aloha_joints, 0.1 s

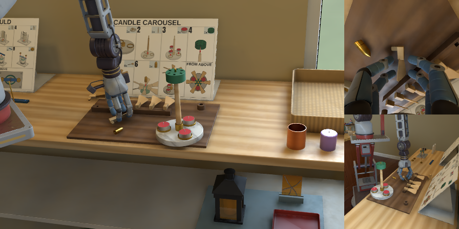R joints -27 58 112 -12 3 -47, 604 228 35, 11 4 -99, 7 100 5, 29, tips 18 -23 146, 18 21 146, -18 22 146, -18 -21 146. Torso joints 599. Base. Camera 59 -1078 731, 44 77 -45, 85 -52 -7
[-0.464, 1.020, 1.950, -0.208, 0.055, -0.825, 0.23, 0.018, -0.023, 0.146, 0.018, 0.021, 0.146, -0.018, 0.022, 0.146, -0.018, -0.021, 0.146, 0.599, 0.000, 0.000, 0.000]

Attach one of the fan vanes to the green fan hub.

[-0.465, 1.036, 1.943, -0.261, 0.046, -0.771, 0.19, 0.018, -0.020, 0.145, 0.018, 0.016, 0.145, -0.018, 0.017, 0.145, -0.018, -0.016, 0.145, 0.600, 0.000, 0.000, 0.000]
